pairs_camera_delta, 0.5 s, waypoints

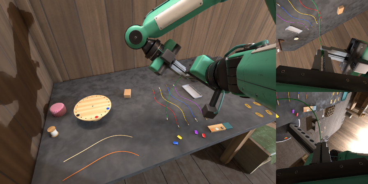R 165 -60 480, 81 56 16, 57 -82 0, 2. L 174 -52 452, -12 -9 99, -86 -49 -15, 5. Camera 540, -2 -79 -61

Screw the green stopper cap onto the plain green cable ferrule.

R: position x=+1 y=+0 z=+0 rotation rx=+0.0 ry=-0.1 rz=-0.1 grip=-2 | L: position x=+0 y=+0 z=+0 rotation rx=-4.7 ry=-3.3 rz=+35.0 grip=+25
